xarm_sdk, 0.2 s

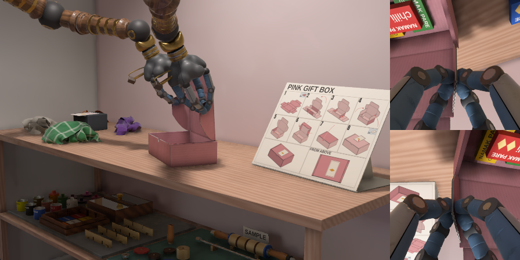R 732 -274 191, 49 -3 -87, 64 69 34, 9, tips 0 -15 179, 11 0 178, 2 13 178, -9 -1 178. L 787 -27 192, 45 -19 -87, -27 90 -33, 6, tips 0 13 179, 12 0 178, 1 -13 178, -10 1 178. Base. Camera -233 -1665 373, 55 82 -15, 83 -56 0
right.set_servo_cartesian([731.6, -273.9, 191.5, 159.0, 20.6, 129.4])
right.set_gripper_position(38)
right.move_thumb(0.0, -15.0, 178.6)
right.move_index(11.0, -0.2, 178.3)
right.move_middle(2.1, 13.2, 177.7)
right.move_ring(-9.3, -1.5, 178.4)
left.set_servo_cartesian([786.6, -27.4, 191.7, -159.1, 20.9, -155.4])
left.set_gripper_position(27)
left.move_thumb(0.0, 13.1, 178.8)
left.move_index(12.0, -0.3, 177.9)
left.move_middle(1.2, -12.6, 178.4)
left.move_ring(-9.9, 1.2, 178.4)
base.move(0.0, 0.0, 0.0)

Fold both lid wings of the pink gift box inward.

right.set_servo_cartesian([728.8, -262.8, 188.7, 156.4, 21.1, 115.5])
right.set_gripper_position(0)
right.move_thumb(0.0, -5.1, 173.5)
right.move_index(-3.3, -0.3, 169.9)
right.move_middle(0.1, 0.4, 170.4)
right.move_ring(4.9, 0.2, 170.0)
left.set_servo_cartesian([778.9, -36.4, 188.0, -156.5, 21.5, -141.4])
left.set_gripper_position(0)
left.move_thumb(0.0, 2.4, 173.1)
left.move_index(0.0, 0.8, 170.9)
left.move_middle(-2.6, 1.4, 171.4)
left.move_ring(5.2, -0.8, 169.4)
base.move(0.0, 0.1, 0.0)
